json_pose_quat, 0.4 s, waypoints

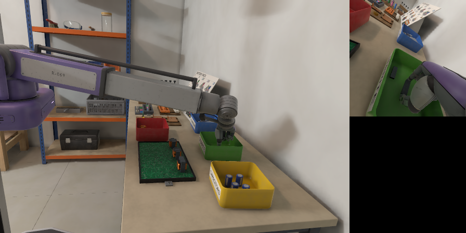R 821 -165 32, -1 0 -100, 53 85 0, 14, tips 14 25 121, 14 74 123, 7 33 70, -8 28 64, -17 31 57. Base. Camera 372 -958 417, 28 92 -28, 96 -28 6
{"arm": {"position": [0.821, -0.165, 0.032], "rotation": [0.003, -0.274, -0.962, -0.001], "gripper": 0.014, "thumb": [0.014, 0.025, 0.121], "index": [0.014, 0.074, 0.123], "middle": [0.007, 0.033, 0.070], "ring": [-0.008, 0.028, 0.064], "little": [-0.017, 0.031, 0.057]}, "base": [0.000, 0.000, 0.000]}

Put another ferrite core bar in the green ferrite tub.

{"arm": {"position": [0.822, -0.165, 0.022], "rotation": [0.000, -0.275, -0.961, -0.001], "gripper": 0.000, "thumb": [0.021, 0.068, 0.098], "index": [0.024, 0.025, 0.102], "middle": [0.007, 0.032, 0.070]}}
